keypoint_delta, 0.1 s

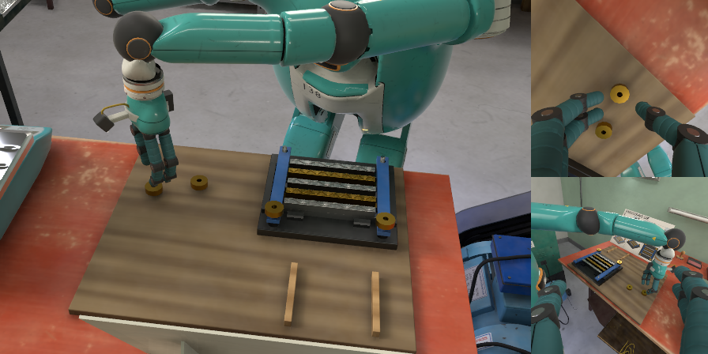R -127 408 1120, 42 32 -85, -83 -23 -50, 126, tips 0 -75 146, 12 74 147, -12 74 147. L -163 657 828, 0 100 1, -52 -1 85, 38, tips 0 28 145, 12 -27 146, -12 -27 147. Base. Camera 725, 2 63 78, 100 -3 0

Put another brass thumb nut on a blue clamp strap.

R500500500500500500500500500 L498501502496501500502500493t500500500i500500500m500500500 B500500500
